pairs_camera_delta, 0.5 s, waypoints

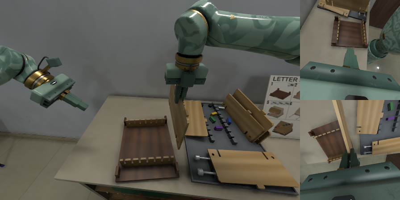R 102 -2 367, 0 78 63, 100 1 -1, 6. L -239 23 374, 70 59 39, -9 62 -77, 0. Base. Head 0 39. Camera 1259, 0 -78 -63

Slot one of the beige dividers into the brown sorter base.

R: position x=-32 y=+48 z=-19 rotation rx=-0.7 ry=-3.2 rz=-2.0 grip=-6 | base forward=+0 left=+0 turn_left=+0.0
